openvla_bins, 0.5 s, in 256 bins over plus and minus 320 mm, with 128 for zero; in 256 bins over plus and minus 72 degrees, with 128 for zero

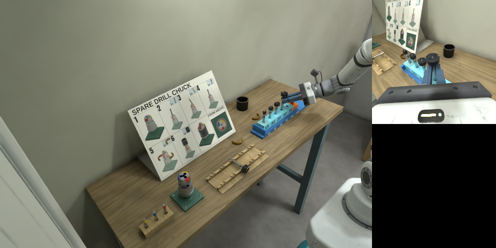R 447 -110 1184, -88 25 41, 18 -62 76, 9. Base. Camera 1690, -9 -78 -61

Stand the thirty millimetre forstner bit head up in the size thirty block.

129 136 135 128 128 128 0 128 128 128
